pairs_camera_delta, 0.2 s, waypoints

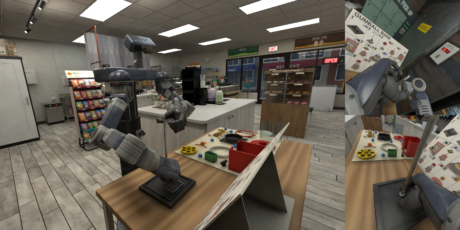R -19 243 608, -4 80 60, 98 -8 18, 7, tips 15 33 124, 24 54 125, 6 57 125, -10 42 56, -22 42 51. L -29 32 554, -61 36 -71, -78 -12 61, 12, tips 18 -27 107, 18 -65 108, 6 -44 67, -10 -41 59, -22 -40 54. Base. Camera 1314, -4 -97 -22

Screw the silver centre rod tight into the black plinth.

R: position x=+0 y=-1 z=+1 rotation rx=+0.1 ry=+0.0 rz=+0.0 grip=-7 thumb thumb_x=+1 thumb_y=+14 thumb_z=-4 index index_x=-2 index_y=-6 index_z=-3 middle middle_x=-1 middle_y=-8 middle_z=-4 ring ring_x=+0 ring_y=+0 ring_z=+0 little little_x=+1 little_y=+0 little_z=+0 | L: position x=+0 y=+0 z=+0 grip=+1 thumb thumb_x=+0 thumb_y=+1 thumb_z=+0 index index_x=-1 index_y=-2 index_z=-1 middle middle_x=+0 middle_y=+0 middle_z=+5 ring ring_x=+0 ring_y=+0 ring_z=+3 little little_x=+0 little_y=+1 little_z=+4 | base forward=+0 left=+0 turn_left=+0.0
